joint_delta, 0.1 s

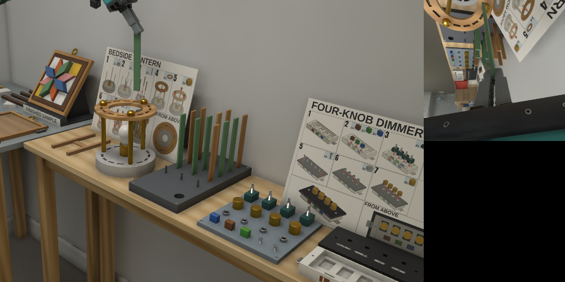R joints 7 6 71 -33 88 66, 723 -205 406, 14 -57 -81, 97 24 0, 5. Camera -409 -1043 619, 83 42 -36, 47 -88 7

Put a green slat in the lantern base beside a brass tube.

R494497507496504520495
